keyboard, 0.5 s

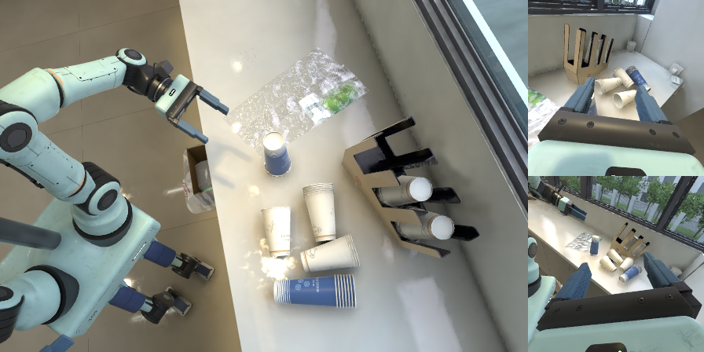R -387 612 -90, 71 16 69, 68 -43 -60, 94. L -187 677 391, 80 33 -50, -53 3 -84, 73. Camera 1009, -10 93 36, 99 10 0

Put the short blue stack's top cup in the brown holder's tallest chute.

L> d68 f77 w30 i3 e2 j7
